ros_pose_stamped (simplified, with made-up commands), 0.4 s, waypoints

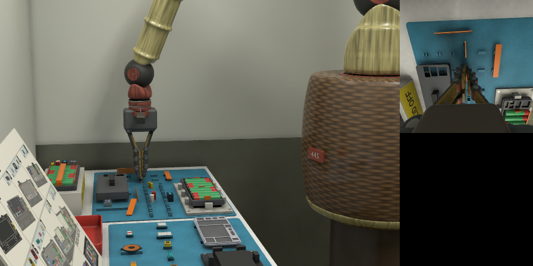R 495 -430 854, 0 0 -100, -97 25 0, 1. Base. Camera 1009 1130 1270, -40 -90 -18, -91 41 0
pose: {position: {x: 0.4954, y: -0.4298, z: 0.8539}, orientation: {x: 0.612, y: -0.791, z: -0.001, w: 0.001}}
gripper: {position: 0.0010}
base: {forward: 0.0000, left: 0.0000, turn_left: 0.000}

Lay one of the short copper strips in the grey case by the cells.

pose: {position: {x: 0.4902, y: -0.4190, z: 0.8756}, orientation: {x: 0.612, y: -0.791, z: 0.000, w: 0.001}}
gripper: {position: 0.0000}
base: {forward: 0.0001, left: 0.0000, turn_left: 0.000}
